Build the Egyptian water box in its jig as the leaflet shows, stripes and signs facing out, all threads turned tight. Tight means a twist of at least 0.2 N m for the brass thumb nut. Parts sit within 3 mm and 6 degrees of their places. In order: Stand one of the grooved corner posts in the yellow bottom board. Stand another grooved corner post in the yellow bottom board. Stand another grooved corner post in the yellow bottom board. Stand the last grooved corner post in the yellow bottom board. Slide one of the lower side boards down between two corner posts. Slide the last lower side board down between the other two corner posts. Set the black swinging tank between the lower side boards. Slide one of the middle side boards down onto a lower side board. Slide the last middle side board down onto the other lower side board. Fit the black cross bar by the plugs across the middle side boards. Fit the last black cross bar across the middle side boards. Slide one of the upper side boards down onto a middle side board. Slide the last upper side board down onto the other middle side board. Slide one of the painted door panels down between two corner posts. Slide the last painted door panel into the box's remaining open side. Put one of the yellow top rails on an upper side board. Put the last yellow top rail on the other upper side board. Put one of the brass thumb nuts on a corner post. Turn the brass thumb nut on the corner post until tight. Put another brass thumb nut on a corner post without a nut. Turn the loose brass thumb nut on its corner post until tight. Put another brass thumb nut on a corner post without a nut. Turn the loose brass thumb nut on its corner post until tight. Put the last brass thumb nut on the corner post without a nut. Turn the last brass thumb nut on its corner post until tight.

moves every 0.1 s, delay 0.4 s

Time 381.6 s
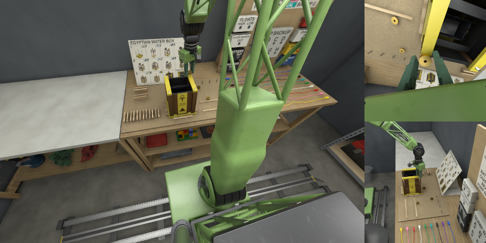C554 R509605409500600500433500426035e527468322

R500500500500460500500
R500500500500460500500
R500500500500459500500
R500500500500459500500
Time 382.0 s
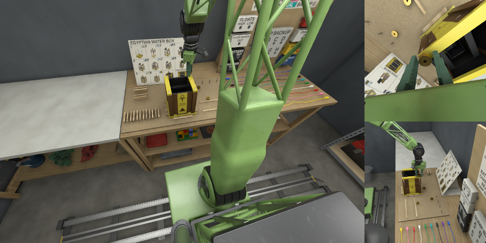C554 R509605409500600500488500401035e527468322

R500500500500460500500
R500500500500460500500
R500500500500460500500
R500500500500460500500
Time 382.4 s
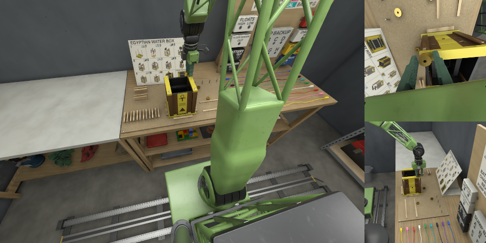C554 R509605409500600500547500412035e527468322

R500500500500459500500
R500500500500459500500
R500500500500460500500
R500500500500460500500
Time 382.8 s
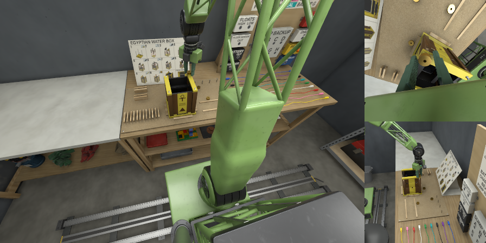C554 R509605409500600500589500454035e527468322

R500500500500460500500
R500500500500460500500
R500500500500459500500
R500500500500459499500
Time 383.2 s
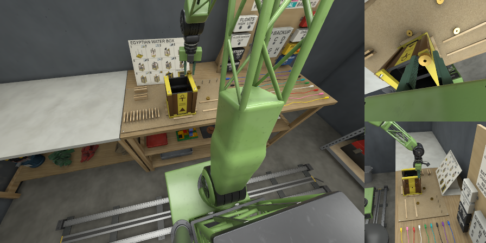C554 R509605409500600500599500514035e527468322

R500500500500460499500
R500500500500460500500
R500500500500460500500
R500500500500460500500
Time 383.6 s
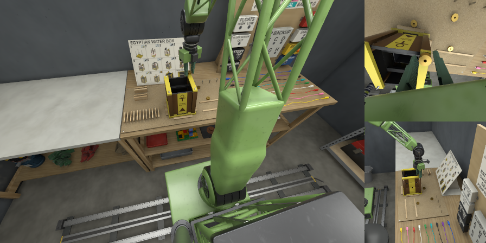C554 R509605409500600500573500568035e527468322

R500500500500459500500
R500500500500459500500
R500500500500460500500
R500500500500460500500
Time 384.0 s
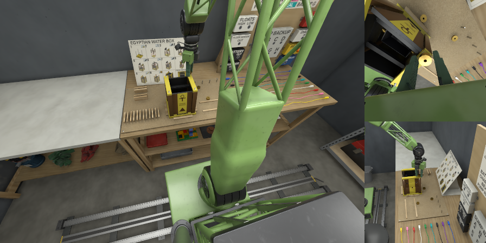C554 R509605409500600500521500598035e527468322

R500500500500460500500
R500500500500460500500
R500500500500460500500
R500500500500461500500
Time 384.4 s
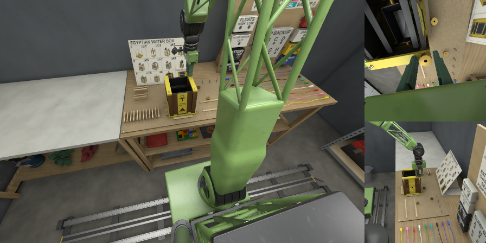C554 R509605409500600500462500592035e527468322

R500500500500469500500
R500500500500479500479
hold
R500500500500501500500
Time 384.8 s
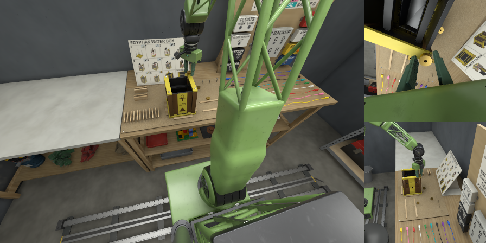C554 R509605409500600500416500554035e527468322

R500501500500517500500
R500500500500532500500
R500500500500539500500
R500500500500541500500
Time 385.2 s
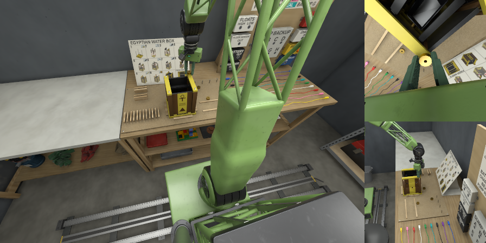C554 R509605409500600500405500531025e527468322

R500500500500541500500
R500500500500540500500
R500500500500540500500
R500500500500541500500
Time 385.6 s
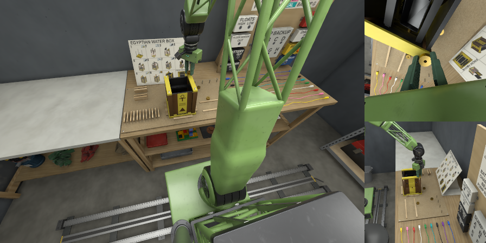C554 R509605409500600500429500571024e527468322

R500500500500541500500
R500500500500540500500
R500500500500540500500
R500500500500541500500
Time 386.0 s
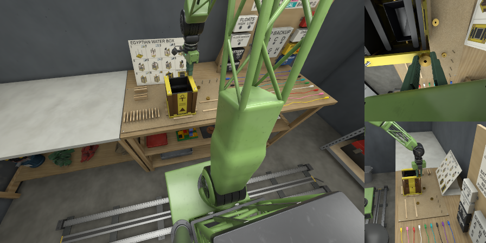C554 R509605409500600500483500598024e527468322

R500500500500541500500
R500500500500540500500
R500500500500540500500
R500500500500540500500
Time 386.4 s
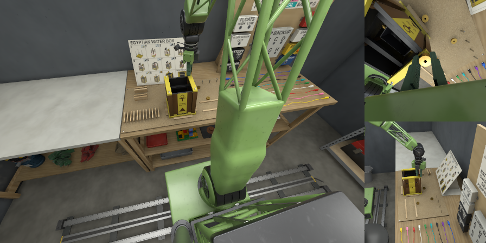C554 R509605409500600500542500591024e527468322

R500500500500540500500
R500500500500541500500
R500500500500541500500
R500500499500540500500
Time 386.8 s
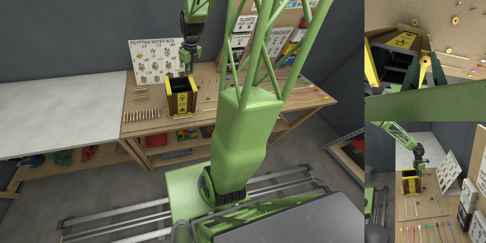C554 R509605409500600500586500550024e527468322

R500500499500540500500
R500500500500541500500
R500500500500541500500
R499500500500540500500
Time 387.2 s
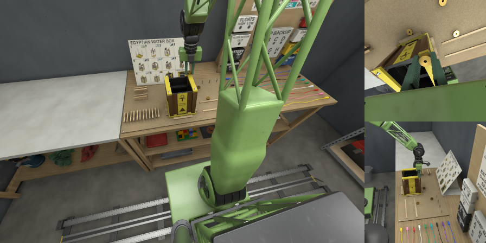C554 R509605409500600500600500492024e527468322

R499500500500540500500
R499500500500541500500
R500500500500541500500
R500500500500540500500
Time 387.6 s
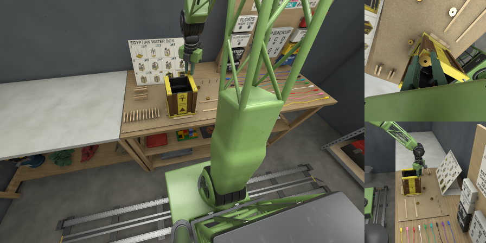C554 R509605409500600500577500436024e527468322

R499500500500540500500
R499500500500540500500
R499500500500541500500
R500500500500541500500
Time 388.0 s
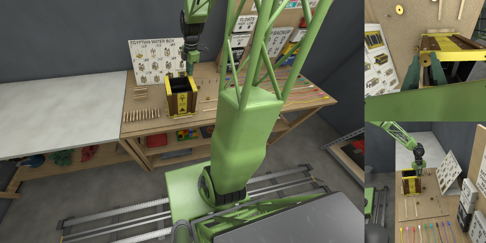C554 R509605409500600500526500404024e527468322

R500500500500540500500
R500500500500540500500
R500500500500540500500
R500500500500532500500
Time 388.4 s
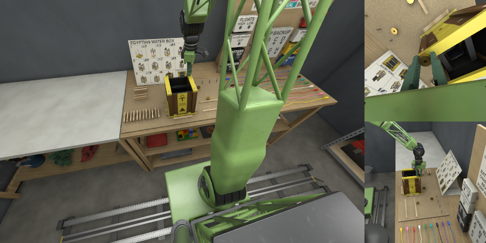C554 R509605409500600500466500406024e527468322

R500500500500522500500
R500500500500512500500
hold
hold
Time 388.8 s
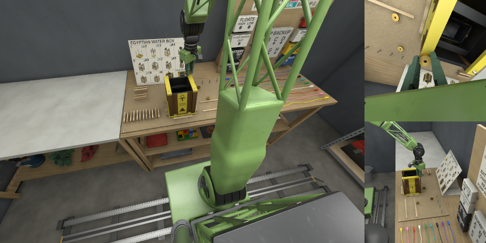C554 R509605409500600500420500440024e527468322

R500500500500498500511
R500500500500494500500
R500500500500481500500
R500500500500467500500
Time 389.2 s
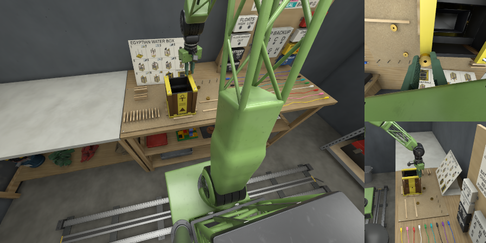C554 R509605409500600500412500453024e527468322

R500500500500461500500
R500500500500460500500
R500500500500459500500
R500500500500459500500
